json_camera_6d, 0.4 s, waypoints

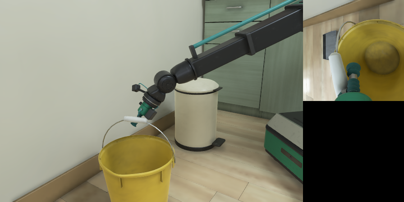R -66 86 896, -58 79 18, 40 8 91, 40. Camera 729, -4 -95 -32
{"arm": {"position": [-0.066, 0.086, 0.896], "rotation": [-0.708, -0.604, 0.366, 0.400, 0.083, 0.913], "gripper": 0.040}}

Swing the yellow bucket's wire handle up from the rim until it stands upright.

{"arm": {"position": [-0.034, 0.047, 0.903], "rotation": [-0.708, -0.604, 0.364, 0.399, 0.083, 0.913], "gripper": 0.040}}
